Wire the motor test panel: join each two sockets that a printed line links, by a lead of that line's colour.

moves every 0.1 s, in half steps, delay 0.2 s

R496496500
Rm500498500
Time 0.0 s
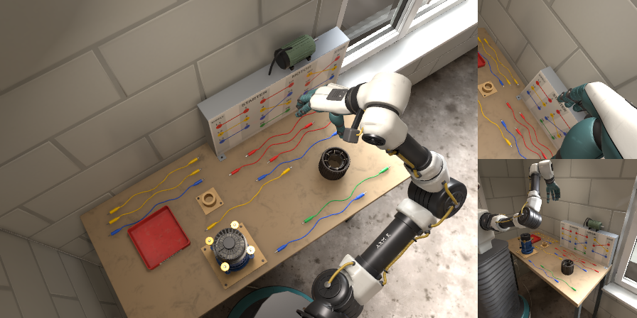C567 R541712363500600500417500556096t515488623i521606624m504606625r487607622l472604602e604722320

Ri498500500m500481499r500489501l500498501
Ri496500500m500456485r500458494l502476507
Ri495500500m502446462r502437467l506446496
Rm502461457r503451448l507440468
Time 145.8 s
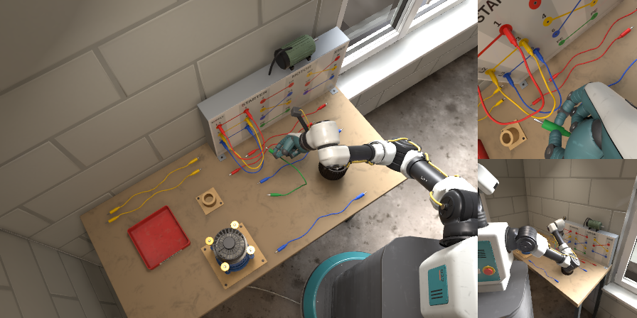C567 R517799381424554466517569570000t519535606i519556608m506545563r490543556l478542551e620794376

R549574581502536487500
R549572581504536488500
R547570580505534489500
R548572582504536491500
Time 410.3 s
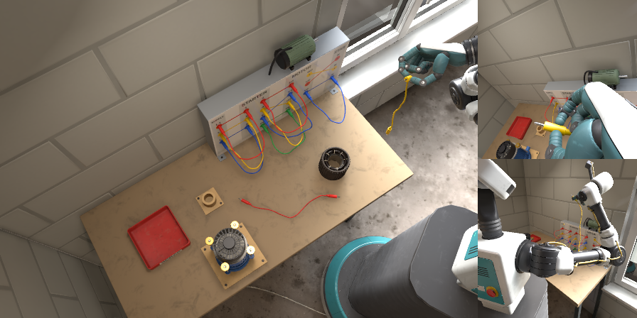C567 R592704385434550443438507578001t518535606i519556608m507545563r490543556l478542551e661755409

hold
hold
hold
hold
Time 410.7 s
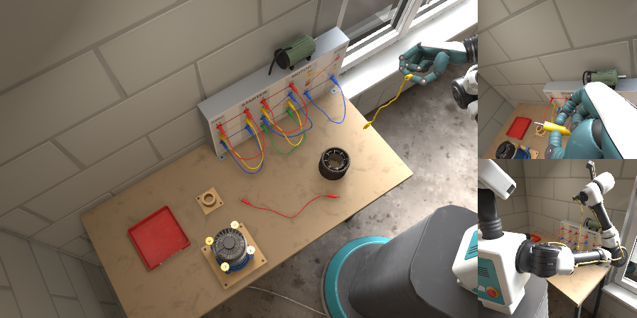C567 R593704386434549443438507578001t518534607i519556608m507545563r490543556l478542551e663755409

hold
hold
R501508498496502496500
R500524500490504493500
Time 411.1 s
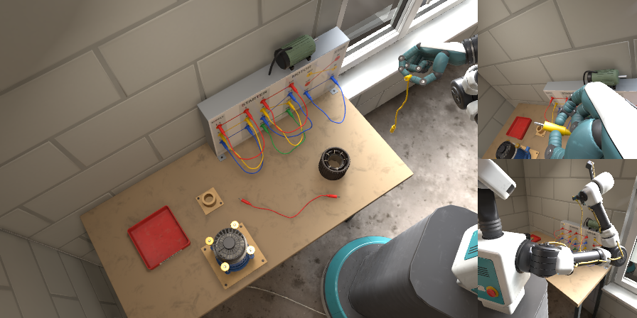C567 R592704386434550443438507578001t518534607i519556608m507545563r490543556l478542551e662755409

R499548502483508485500
R498568504475510478500
R497586505467514472500
R498596508463516470500t500507497i501493496
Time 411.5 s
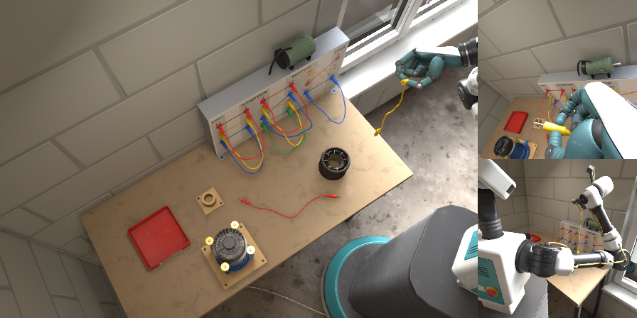C567 R593711387436549441442519579001t518534607i519556608m507545563r490543556l478542551e668757409

R498602508462516470500t500506497i501494496
R498604508461516467500t500508497i501493496
R498602508461516467500t501509496i502492495
R497604510463516468500t501510495i502491494
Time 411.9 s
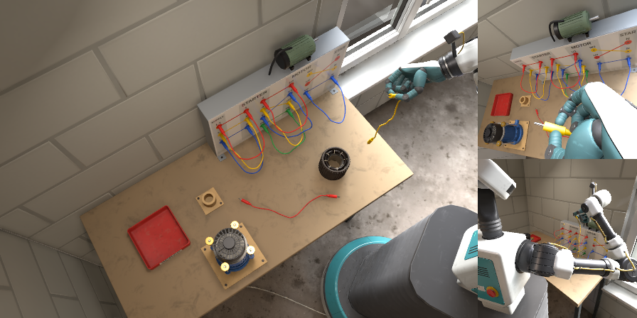C567 R592732389439546435458550575001t518534607i519556608m507545563r490543556l478542551e683760408

R495602513463518470500t501511495i502490494
R494598521467522472500t501512494i502489493
R488594537472530479500
R482590554480538486500
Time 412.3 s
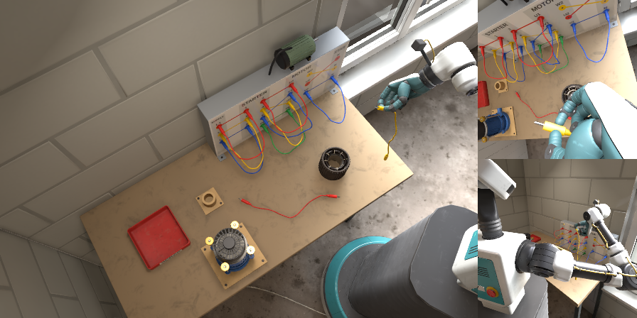C567 R592753391440541431480576562001t518535607i519556608m507545563r490543556l478542551e691763406

R476584571488546492500
R472578582496552496500
R473576589497556496500
R477576591498556495500
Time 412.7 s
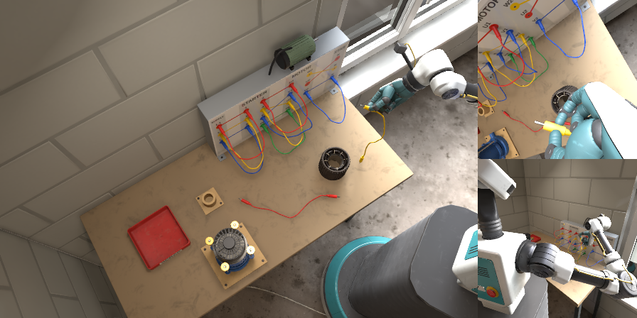C567 R588772404426538444503585553000t518535607i519556608m507545563r490543556l478542551e692772403

R485576591497550492500
R494576593496544491500
R503576596493540487500
R510574597494538486500
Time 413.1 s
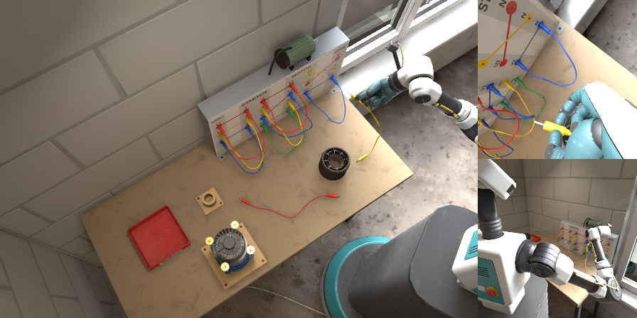C567 R584788424413540472525585546000t518535607i519556608m507545563r490543556l478542551e683788395

R511572595494536486500
R507568593493532487500
R498558584495526488500
R492544574498520490500
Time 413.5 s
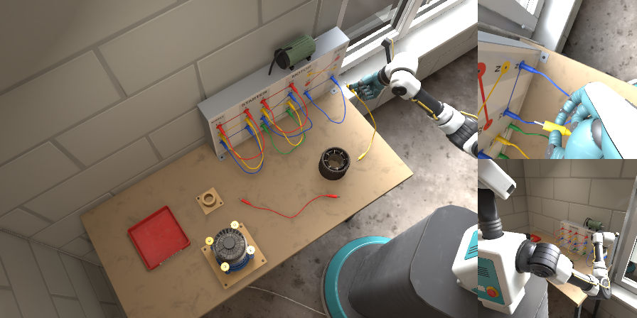C567 R586805445412547492543585532000t518535607i519556608m507545563r490543556l478542551e673794391

R483528561499512493500
R481512546
R482502531502502496500
R489498517
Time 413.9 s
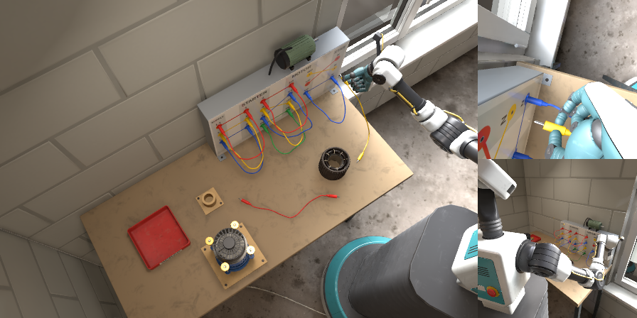C567 R584815460415553500551583524000t518535607i519556608m507545563r490543556l478542551e660793390

R495496506t500510495i502490494
Rt500506497i501493496
R499494497502500501500t500505498i501494497
hold
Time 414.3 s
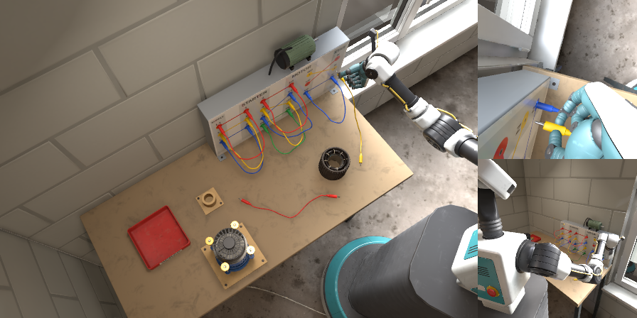C567 R582816464416554501552582524000t518535607i519556608m507545563r490543556l478542551e653790391

hold
R497492501500504500500
R496490504498506499500
R495492506498506499500
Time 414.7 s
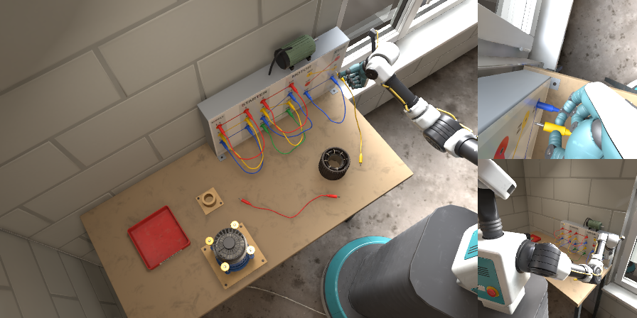C567 R581816464415553502552582524001t518534607i519556608m507545563r490543556l478542551e653790391

R495496506
R494496508
R495494506
R499494506
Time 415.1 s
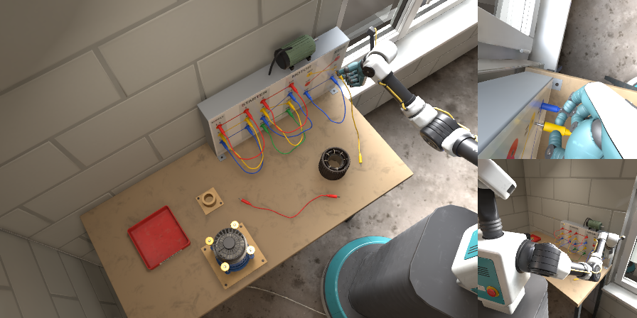C567 R580815466416554504553582522001t518534607i519556608m507545563r490543556l478542551e650789391

R502492505
Rt500506497
Rt501508496i502493496
Rt501509496i502492495
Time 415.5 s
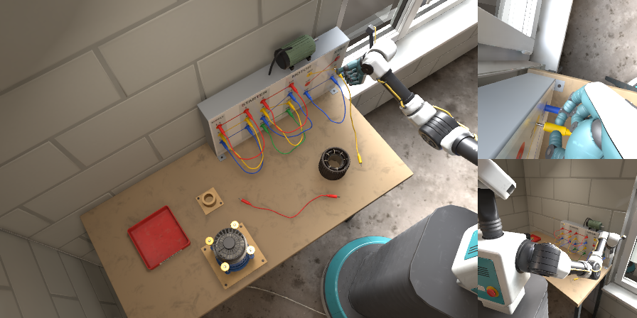C567 R580814468416554504553582522001t518534607i519556608m507545563r490543556l478542551e648787392

Rt502510495i502491494
Rt502511494i501489493
Rt502512494
hold
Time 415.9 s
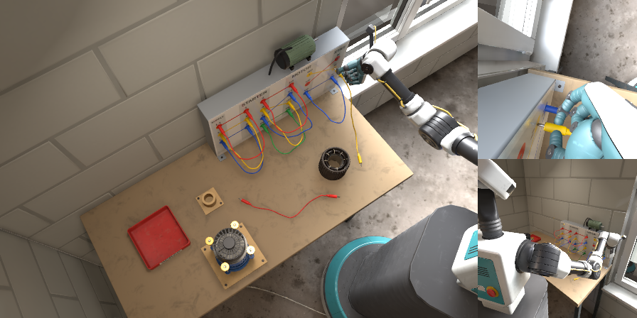C567 R580815468416554504553582522001t517535607i520556608m507545563r490543556l478542551e648787392

Ri497488492
Rt502512493i496489493
hold
R499492497500500500500t503515492i499486491m500500501
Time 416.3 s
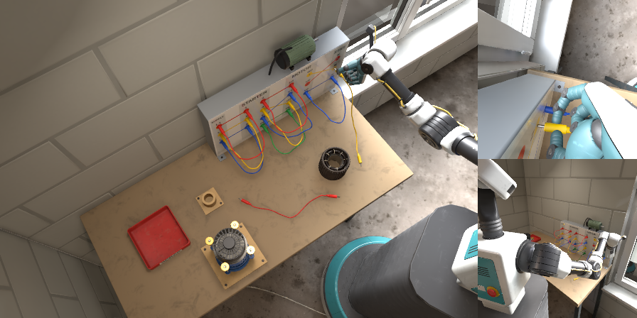C567 R580815468416554504553582522000t516536606i523556608m507545563r490543556l478542551e648787392

R495490497495508497500t504523485i498479484r500500501l500500501
R491488500490514493500t506527480i501474478
R491492504492512494500t506523484i504477482m500500499r500500499l500500499
R491492509t506522485i505477483l500500499
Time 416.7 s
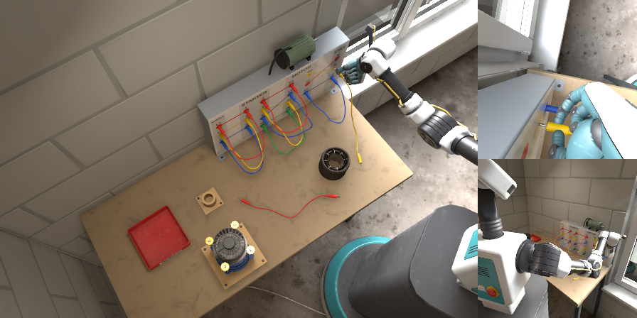C567 R579814468417555505555582518000t515537606i519557608m507545563r490543557l478542551e647786392

R491494513t507524483i506475481
R491494518t508526481i507474478
R491492518
R489490517i507473478
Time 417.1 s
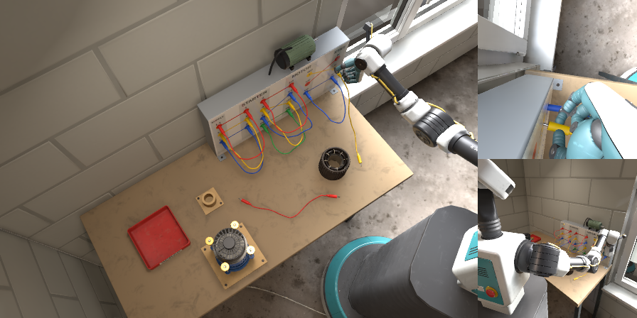C567 R578814469418557507558581513000t514537605i518557608m507545562r490543555l478542551e641782392

hold
hold
R495494506
R497496501
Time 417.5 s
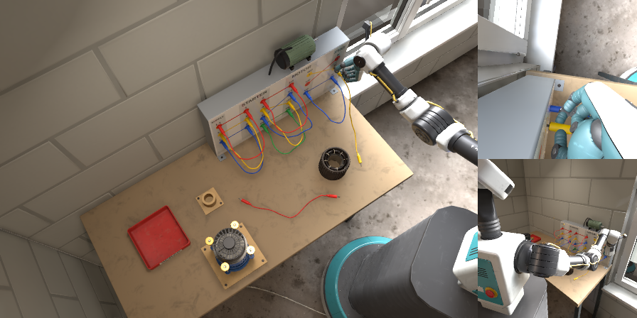C567 R578814470419558506558581513000t512538605i518558608m507545562r490543555l478542551e639779393

hold
hold
hold
hold
